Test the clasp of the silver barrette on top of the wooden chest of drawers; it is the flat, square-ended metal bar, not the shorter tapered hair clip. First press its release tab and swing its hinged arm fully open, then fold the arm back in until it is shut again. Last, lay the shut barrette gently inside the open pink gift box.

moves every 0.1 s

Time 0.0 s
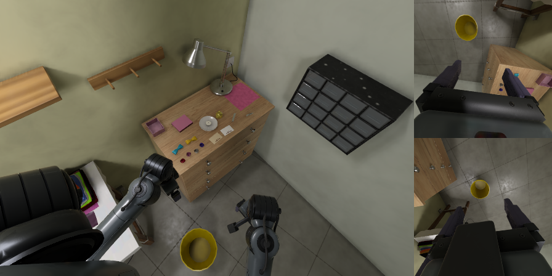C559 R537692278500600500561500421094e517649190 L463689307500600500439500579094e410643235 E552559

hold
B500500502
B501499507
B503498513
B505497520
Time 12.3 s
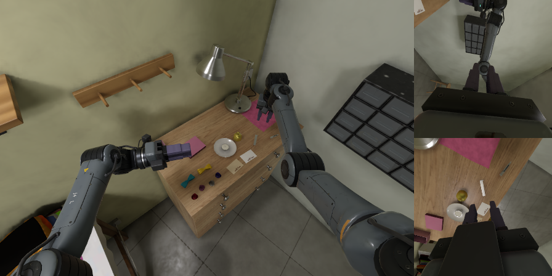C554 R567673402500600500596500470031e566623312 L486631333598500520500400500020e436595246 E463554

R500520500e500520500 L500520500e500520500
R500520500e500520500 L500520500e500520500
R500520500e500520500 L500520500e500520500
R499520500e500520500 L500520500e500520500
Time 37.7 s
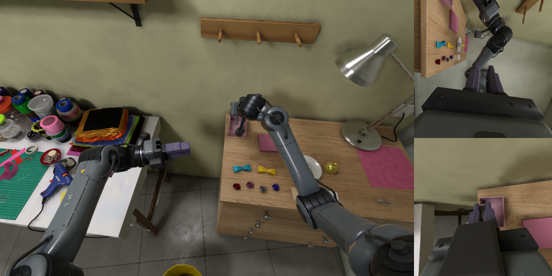C554 R533652396496578562600509496012e579641290 L485629334598500519501400500020e433595245 E463554

R505513508480505497500
R504512507480504498500
R503511505481503499500
R503511503481503499500 L500500500
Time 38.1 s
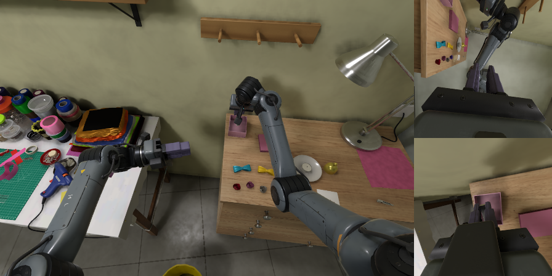C554 R534658399500593536599504489012e560635299 L485629334598500519501400500020e433595245 E463554

R503510502480502500500
R501509501481502501500
R500508500483502501500
R501508500486502500500
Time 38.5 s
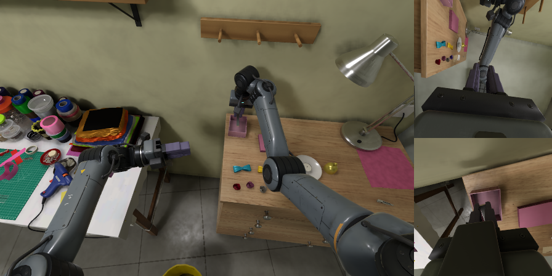C554 R534662399500600508599502485012e553624309 L485629334598500519501400500020e433595245 E463554

R501509501489501500500
R502507501493501500500
hold
hold
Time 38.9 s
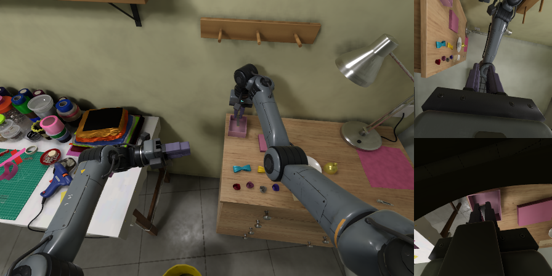C554 R535664399500600500599500484012e553618314 L485629334598500519501400500020e433595245 E463554

hold
R502503500
R504505500
R505507499
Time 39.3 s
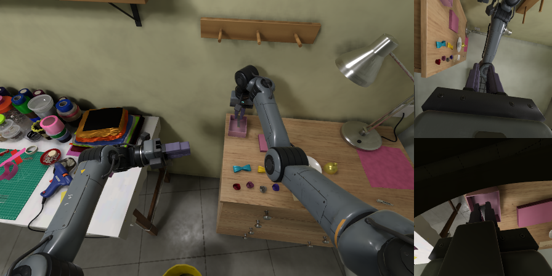C554 R536665399500600500599500484012e554619314 L485629334598500519501400500020e433595245 E463554

R504509499
R502514499
R500519500
R500519500
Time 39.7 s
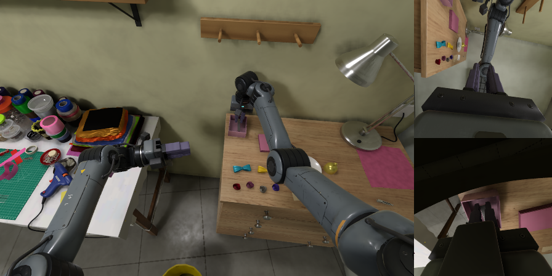C554 R537672399500600500599500484012e555620313 L485629334598500519501400500020e433595245 E463554

R500516500
R500513500
R500509500
R500506500
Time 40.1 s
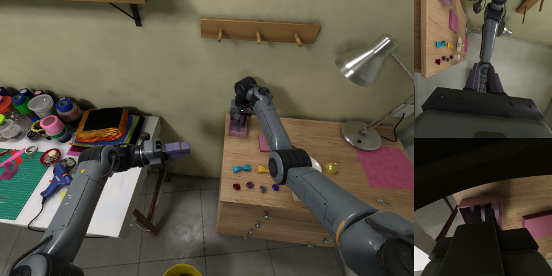C554 R537677399500600500599500484012e557620313 L485629334598500519501400500020e433595245 E463554

R500504500
R500502500
R500501500
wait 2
R500501500500500500510
R500501500500500500508
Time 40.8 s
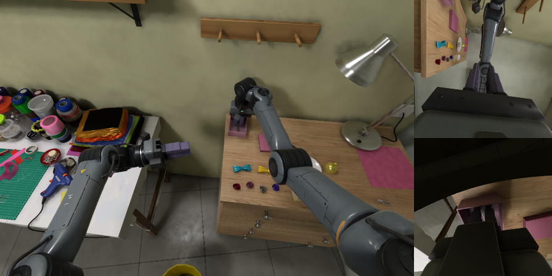C554 R537678399500600500599500484012e557620313 L485629334598500519501400500020e433595245 E463554

hold
hold
hold
hold
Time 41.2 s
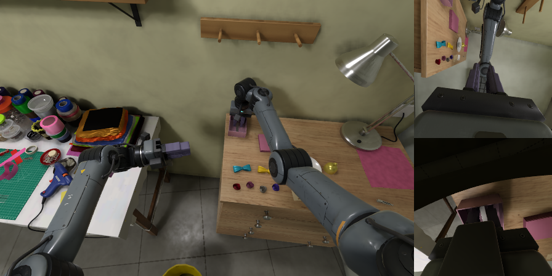C554 R537678399500600500599500484020e557620313 L485629334598500519501400500020e433595245 E463554

R500497500
R500492500
R500484500
R500474500
